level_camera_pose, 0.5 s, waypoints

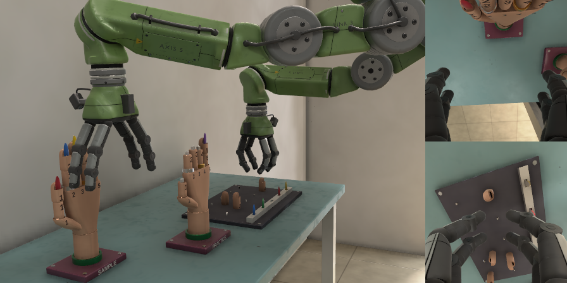R 119 294 1295, 0 100 0, 73 0 -68, 28, tips 18 -22 146, 18 22 146, -18 22 147, -18 -22 146. L -175 178 782, 1 100 0, 54 0 84, 126, tips 18 74 147, 18 -74 147, -18 -74 147, -18 74 147. Base. Camera 1185, -1 16 99, 100 3 0
R530573574500600500573500432028t500500500i500500500m500500500r500500500 L456544446501600500554500584126t500500500i500500500m500500500r500500500 B500500500

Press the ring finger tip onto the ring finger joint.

R532577579500600500586500449028t500501501m500500501
